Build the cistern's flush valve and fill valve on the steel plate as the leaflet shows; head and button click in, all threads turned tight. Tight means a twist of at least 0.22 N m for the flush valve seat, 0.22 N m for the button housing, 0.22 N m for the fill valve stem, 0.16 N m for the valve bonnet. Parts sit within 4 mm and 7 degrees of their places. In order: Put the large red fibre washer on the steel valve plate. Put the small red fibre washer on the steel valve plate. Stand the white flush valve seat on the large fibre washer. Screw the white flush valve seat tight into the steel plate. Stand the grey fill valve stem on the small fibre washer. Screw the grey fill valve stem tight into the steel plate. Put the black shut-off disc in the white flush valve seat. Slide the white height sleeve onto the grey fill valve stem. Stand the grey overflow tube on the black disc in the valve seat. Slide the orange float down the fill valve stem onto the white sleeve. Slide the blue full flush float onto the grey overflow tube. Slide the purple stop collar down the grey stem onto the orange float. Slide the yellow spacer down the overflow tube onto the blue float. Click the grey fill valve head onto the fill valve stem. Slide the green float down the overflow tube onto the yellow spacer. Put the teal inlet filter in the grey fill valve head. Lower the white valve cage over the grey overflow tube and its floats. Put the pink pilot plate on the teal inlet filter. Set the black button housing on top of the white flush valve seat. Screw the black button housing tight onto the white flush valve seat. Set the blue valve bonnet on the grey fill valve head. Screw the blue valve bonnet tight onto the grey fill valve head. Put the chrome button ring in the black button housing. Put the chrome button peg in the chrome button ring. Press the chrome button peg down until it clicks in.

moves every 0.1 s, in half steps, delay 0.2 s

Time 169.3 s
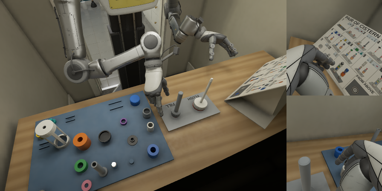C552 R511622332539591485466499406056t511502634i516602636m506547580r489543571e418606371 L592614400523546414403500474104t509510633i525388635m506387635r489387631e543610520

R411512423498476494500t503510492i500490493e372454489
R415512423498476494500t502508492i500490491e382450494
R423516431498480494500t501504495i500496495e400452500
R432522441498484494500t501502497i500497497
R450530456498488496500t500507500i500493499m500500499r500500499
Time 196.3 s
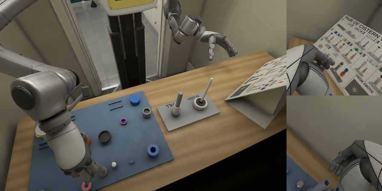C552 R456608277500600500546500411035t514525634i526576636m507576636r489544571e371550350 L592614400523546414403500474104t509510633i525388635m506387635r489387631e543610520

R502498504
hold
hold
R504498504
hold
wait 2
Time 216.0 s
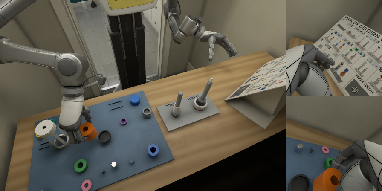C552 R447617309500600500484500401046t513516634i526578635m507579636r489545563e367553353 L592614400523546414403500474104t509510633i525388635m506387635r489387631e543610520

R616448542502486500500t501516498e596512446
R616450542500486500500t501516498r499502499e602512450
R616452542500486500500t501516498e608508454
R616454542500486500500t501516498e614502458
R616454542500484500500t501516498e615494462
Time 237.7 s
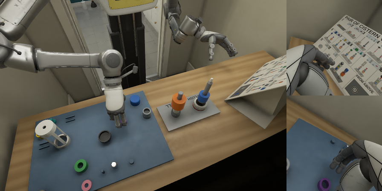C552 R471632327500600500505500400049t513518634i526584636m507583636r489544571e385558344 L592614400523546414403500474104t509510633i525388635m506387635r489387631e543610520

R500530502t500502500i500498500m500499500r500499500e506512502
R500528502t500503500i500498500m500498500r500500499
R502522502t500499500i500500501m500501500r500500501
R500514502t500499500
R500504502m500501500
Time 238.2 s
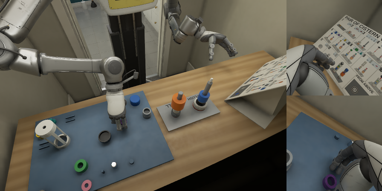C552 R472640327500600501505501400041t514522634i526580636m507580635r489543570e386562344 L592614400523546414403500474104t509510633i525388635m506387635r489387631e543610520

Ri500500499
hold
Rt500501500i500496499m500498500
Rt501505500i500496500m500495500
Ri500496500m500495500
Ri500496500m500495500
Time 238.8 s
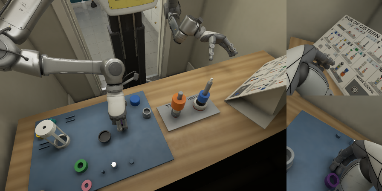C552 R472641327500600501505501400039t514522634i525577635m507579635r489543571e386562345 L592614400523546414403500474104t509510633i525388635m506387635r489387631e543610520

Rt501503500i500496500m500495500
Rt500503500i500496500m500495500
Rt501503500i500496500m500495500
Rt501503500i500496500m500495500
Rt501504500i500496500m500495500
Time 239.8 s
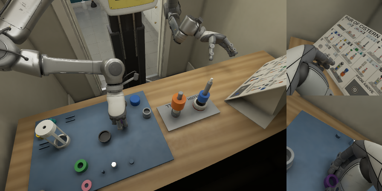C552 R472641327500600501505501400025t515527634i526567635m507570635r489543571e386562345 L592614400523546414403500474104t509510633i525388635m506387635r489387631e543610520

Rt501509499r500500497
R500492502t501508499i499497500m500495499r500500497
R500484502t501508498r500500497
R504474502t501508498m500494498r500500497
R510468502500498500500t501508498i499496499r500501497
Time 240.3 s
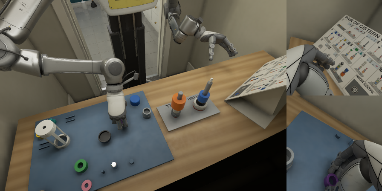C552 R472639327500600500505500400023t515530634i526568635m507569636r489543567e386561345 L592614400523546414403500474104t509510633i525388635m506387635r489387631e543610520

R526458505t501509498r500501497e519484485
R542448508500496500500t501509498r500501497e535480477
R566438512500494500500t501510498m500493498r500501497e555482470
R581432515500494500500t501510498e573482467
R595428520500494500500t501510497m499493497r500501499e589482465
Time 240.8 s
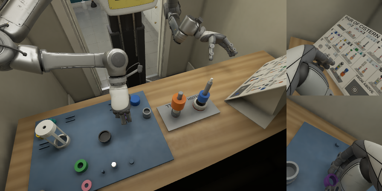C552 R478630328500600500507500400023t515530634i525568635m507569636r489545562e389558342 L592614400523546414403500474104t509510633i525388635m506387635r489387631e543610520

R599424518500494500500t501511498r500502499e597478468
R599422518500494500500t501511497i500495498e599474472
R597422518500492500500t501511497m500493497e599470478
R593426520500492500500t501511497e593466481
R585432517498494500500t501511497i499497499
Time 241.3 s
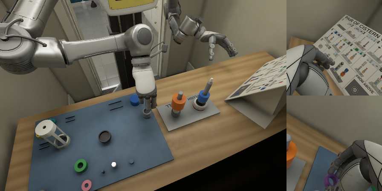C552 R502611332500600500513500401022t515530634i526568635m506568635r489547560e411553334 L592614400523546414403500474104t509510633i525388635m506387635r489387631e543610520

R577438515498494500500t501511497
R570446513t501511497
R560462512500496500500t501511497
R550482510500496498500t501511498e546486502
R532504507t501511498
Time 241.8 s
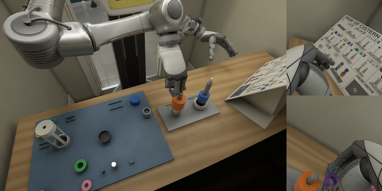C552 R525595336499600500518500402022t515530634i525568635m507568635r489547560e436545331 L592614400523546414403500474104t509510633i525388635m506387635r489387631e543610520

R514520503t500511498
R502518502500498500500t500511497
Rt500511497
Rt500511497
Rt500511497
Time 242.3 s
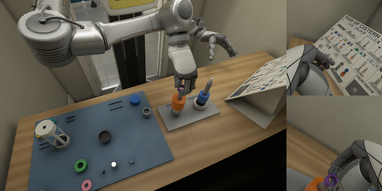C552 R529598336500600500520500402022t515529634i525568635m507568635r489547560e440545332 L592614400523546414403500474104t509510633i525388635m506387635r489387631e543610520

Rt500511497
Rt500511497
R496498502t500511498
Rt500511498
R496500502t500511498
Rt500511497
Rt500511497
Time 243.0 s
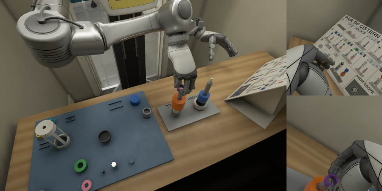C552 R529598337500600500520500402022t515529634i525568635m507568635r489547560e440545332 L592614400523546414403500474104t509510633i525388635m506387635r489387631e543610520

Rt500511497
R498500500t500511497m500493497
R500506498t500511497
R502510498502500500500t500511497
R502512500t500511498
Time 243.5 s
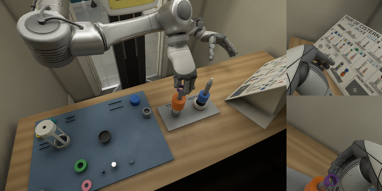C552 R529598336500600500520500402022t515529634i525568635m507568635r489547560e440546332 L592614400523546414403500474104t509510633i525388635m506387635r489387631e543610520

R500512500t500511498
R498512502t500511498
R496508502t500511497
Rt500511497
Rt500511497
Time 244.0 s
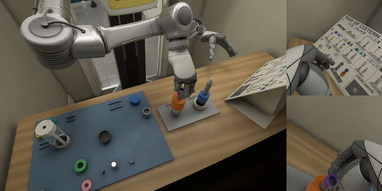C552 R529602336500600501520501402022t515529634i525568635m507568635r489547560e440548332 L592614400523546414403500474104t509510633i525388635m506387635r489387631e543610520

Rt500511497
Rt500511497
R498508502t500511497
R498526502t500511498m500492497
R498538502t500511498
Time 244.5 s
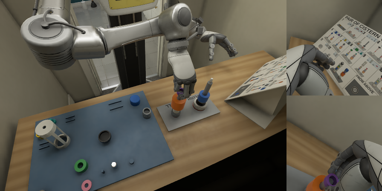C552 R529603336500600501520501402022t515530634i525568635m507568635r489547560e440548332 L592614400523546414403500474104t509510633i525388635m506387635r489387631e543610520

R498536502t500511498
R498524502t500511497
Rt500511497
Rt500511497
R498498502t500511497
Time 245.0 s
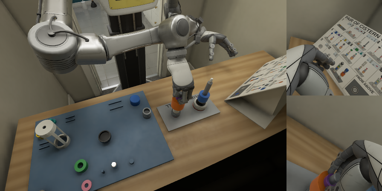C552 R529610336499600501520501402022t515529634i525568635m507568635r489547560e439553333 L592614400523546414403500474104t509510633i525388635m506387635r489387631e543610520

Rt500511497
Rt500505499i500498500m500496499
Rt500500501i500500501m500499500
Rt500499500i500501500m500501500
hold
Rt500500499i500501499m500501499
Rt500499500i500502500m500501500
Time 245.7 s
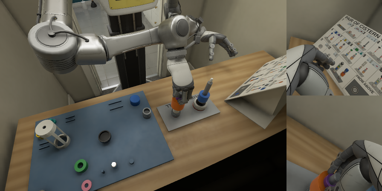C552 R529610336500600501520501402025t515528635i526569635m507570636r489547560e439553333 L592614400523546414403500474104t509510633i525388635m506387635r489387631e543610520

Rt499495500i500506500m500505500
Rt499492500i500509500m500510500r500498505
Rt499494500i500508500
Rt500498500r500499506
Rr500499506
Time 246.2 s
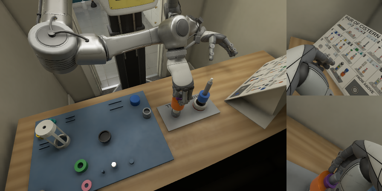C552 R529610336500600501520501402039t514522634i526577635m507577635r489546563e439553333 L592614400523546414403500474104t509510633i525388635m506387635r489387631e543610520

Rr500499505
R498484502r500499504e502486496
R498458502r500499502e502470492
R490440498500504498500
R474438491500512496500
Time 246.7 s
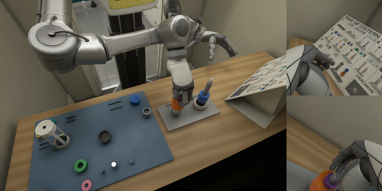C552 R529609336500600501520501402042t514521634i526580635m507580635r489544570e440552333 L592614400523546414403500474104t509510633i525388635m506387635r489387631e543610520

R447466478500516492500
R417508463502516490500e410510497
R396544454502516490500e382522504
R388560454500514490500e375532515
R387564460500516490500e377532523
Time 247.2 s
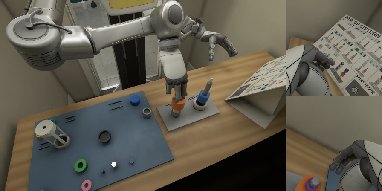C552 R517602330506600501509501400042t514521634i526580635m507580635r489543571e423550332 L592614400523546414403500474104t509510633i525388635m506387635r489387631e543610520

R387564470500520488500e383532532
R385560482498528488500e388534540
R382560496496534488500e396538548
R382558510496542488500e406540552
R383556526496550488500e416546557
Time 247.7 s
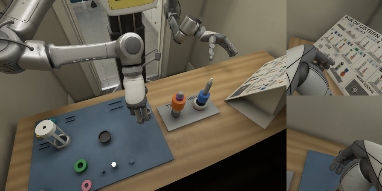C552 R489617322516599499490501400042t514521634i526580635m507580635r489543571e393558340 L592614400523546414403500474104t509510633i525388635m506387635r489387631e543610520

R386550538494556488500e428548559
R394544550494558488500e440550562
R398538550492560490500e448548562
R396532546490560492500
R393524536490560492500e445554584
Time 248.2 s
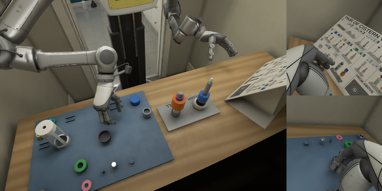C552 R460630329525596486447501415042t514521634i526580635m507580635r489543571e374570356 L592614400523546414403500474104t509510633i525388635m506387635r489387631e543610520

R387516524490560492500e438568612
R380506507488560494500e439566626
R376496489486556495500e449556624
R379486473486552497500e464548615
R381480462488548500500e480546603
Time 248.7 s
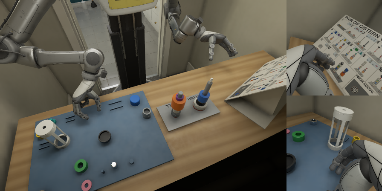C552 R431634334520592466412501453042t514521634i526580635m507580635r489543571e358583383 L592614400523546414403500474104t509510633i525388635m506387635r489387631e543610520

R386474452488542500500e499548590
R390472446488538500500e513550575
R400474448490534502500e512532542
R410482453490532502500e504508512
R427494459492526502500e504506502
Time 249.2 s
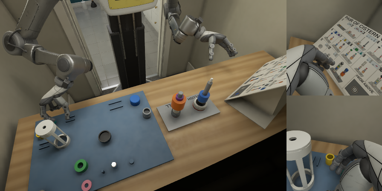C552 R404629324508588454401501485042t514521634i526580635m507580635r489543571e356592402 L592614400523546414403500474104t509510633i525388635m506387635r489387631e543610520

R447512470494518502500e516520509
R471516483496512502500e522526511
R488510494e514516507
Re506506502
hold
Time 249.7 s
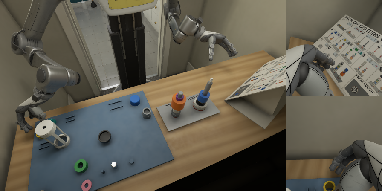C552 R386630314498586448400500505042t514521634i526580635m507580635r489543571e359596406 L592614400523546414403500474104t509510633i525388635m506387635r489387631e543610520

hold
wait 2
R504496502
R506496502
hold
hold
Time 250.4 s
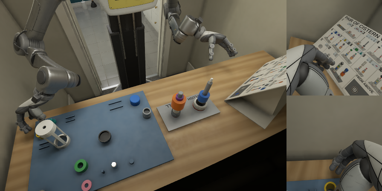C552 R386630314497585448400500505042t514521634i526580635m507580635r489543571e359596406 L592614400523546414403500474104t509510633i525388635m506387635r489387631e543610520

hold
R500510502
R502522500
R502530500e515520515
R502528502498500500500e523528521
R500526504e519524519
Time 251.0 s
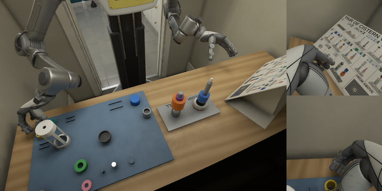C552 R387633313497585448400500505042t514521634i526580635m507580635r489543571e361598406 L592614400523546414403500474104t509510633i525388635m506387635r489387631e543610520

R502522504
R502514502
hold
hold
hold
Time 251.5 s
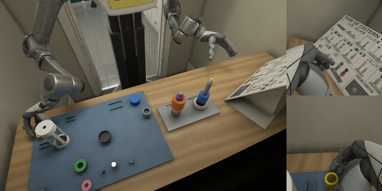C552 R387639314497585448400500505042t514521634i526580635m507580635r489543571e364602409 L592614400523546414403500474104t509510633i525388635m506387635r489387631e543610520

hold
hold
R498498502
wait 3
Rt501504500i500498500m500497500
Rt501505500i500496500m500495500
Rt501505500
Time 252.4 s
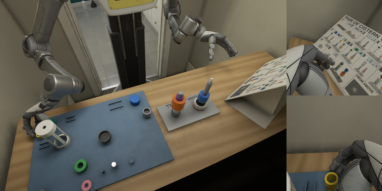C552 R386639314497585448400500505041t514522634i526579635m507580635r489543571e364602409 L592614400523546414403500474104t509510633i525388635m506387635r489387631e543610520

Rt501504500i500496500m500495500
Rt501504500i500496500m500495500
Rt501504500i500496500m500495500
Rt501504500i500496500m500495500
Rt501504500i500496500m500495500
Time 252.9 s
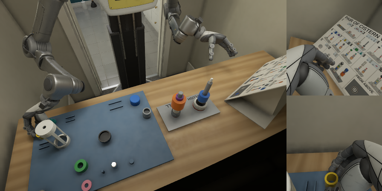C552 R386639314497585448400500505027t515529634i526573635m507572635r489543571e364602409 L592614400523546414403500474104t509510633i525388635m506387635r489387631e543610520

Rt500499500i500496500m500501500
Rt500502499i500501500m500499499
Rt501507498i499499499m500497498r500500499
Rt501512497i499497499m499494498r500500497
R502488504500498500500t501512498i499495499
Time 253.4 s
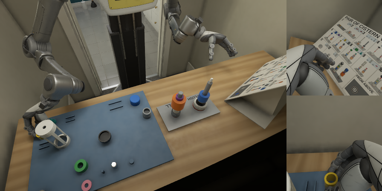C552 R386639314497585448400500505025t515529634i526571635m507570635r489543571e364602409 L592614400523546414403500474104t509510633i525388635m506387635r489387631e543610520

R504472504500494500500t501511498r500500497
R520462511500486500500t500510498r500500497
R547460524500472500500t500510497r500500497e478482509
R579468537500460500500t500510497r500500497e477482513
R600482544500454500500t500510497r500501497e487490514
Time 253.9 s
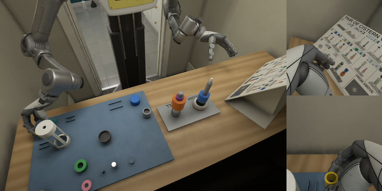C552 R391633316503585448400500495022t515532634i525571635m506570635r489543566e361599410 L592614400523546414403500474104t509510633i525388635m506387635r489387631e543610520

R612494546500454500500t500510497r500501497e500502508
R618498544500454498500t500510497r500501497e506506500
R623494537500454498500t500509497r500501498e512510488
R625490529500452498500t500509498e519510475
R625484517500452498500t500509498r500502499e525512461
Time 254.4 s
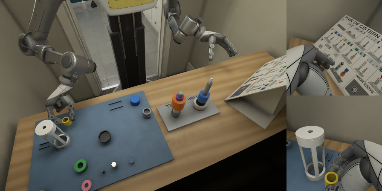C552 R420630326522585453410499456022t515532634i525571635m506570635r489545561e361600411 L592614400523546414403500474104t509510633i525388635m506387635r489387631e543610520

R626478509500454498500t499510498e534512449
R624472499500454498500t499510498e540510439
R623466489500454498500t499510498e545504430
R623462481500456498500t499510497e551500420
R619456472500458500500t499510497e555494414
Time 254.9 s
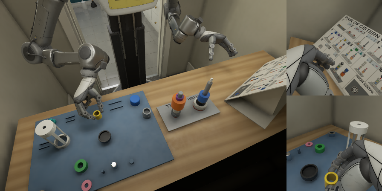C552 R452625328539585465434499425022t515531634i525571635m506569635r489547560e371603397 L592614400523546414403500474104t509510633i525388635m506387635r489387631e543610520

R617454468500458500500t499510497e559490412
R617450470500458498500t499510498e561484414
R617448476500460498500t499510498e565480416
R619446484500462498500t499510498e571478421
R618446492500462498500t499510497e575476427
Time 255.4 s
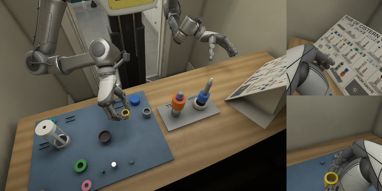C552 R479615322547586480461499408022t515531634i525571635m506569635r489547560e383601380 L592614400523546414403500474104t509510633i525388635m506387635r489387631e543610520

R620446502500464498500t498510497e581474433
R618444512500466498500t498510497e584474439
R617444524500466498500t498510497e588474445
R615446532500468500500t498510498e590474451
R613446540500470500500t498510498e592472457
